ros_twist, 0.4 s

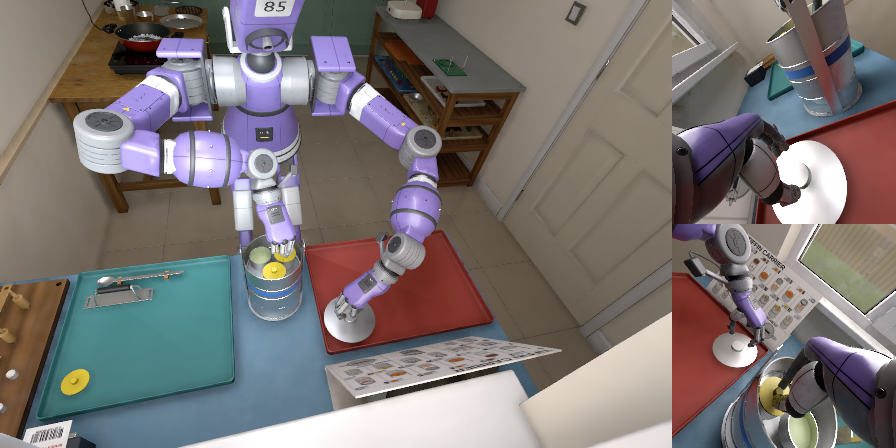R 453 10 194, 0 1 -100, 97 23 1, 3, tips 16 33 124, 16 57 126, 7 45 63, -10 43 56. L 571 174 72, 0 0 -100, -31 95 0, 52, tips 15 -14 124, 24 -81 125, 6 -80 125, -10 -40 67. Base. Camera 990 -50 879, -65 22 -73, 22 97 10

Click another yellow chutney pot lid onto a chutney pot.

right_twist: {linear: {x: 0.000, y: -0.001, z: -0.016}, angular: {x: 0.00, y: 0.00, z: 0.00}}
right_gripper: {position: 0.000}
right_thumb: {thumb_x: -0.001, thumb_y: 0.020, thumb_z: -0.008}
right_index: {index_x: 0.006, index_y: -0.022, index_z: -0.012}
right_middle: {middle_x: 0.000, middle_y: 0.000, middle_z: -0.001}
right_ring: {ring_x: 0.000, ring_y: 0.001, ring_z: -0.001}
left_twist: {linear: {x: 0.000, y: 0.000, z: 0.000}, angular: {x: 0.00, y: 0.00, z: 0.00}}
left_gripper: {position: 0.052}
left_thumb: {thumb_x: 0.000, thumb_y: 0.000, thumb_z: 0.000}
left_index: {index_x: 0.000, index_y: 0.000, index_z: 0.000}
left_middle: {middle_x: 0.000, middle_y: 0.000, middle_z: 0.000}
left_ring: {ring_x: 0.000, ring_y: 0.000, ring_z: 0.000}
cmd_vel: {linear: {x: 0.000, y: 0.000}, angular: {z: 0.000}}
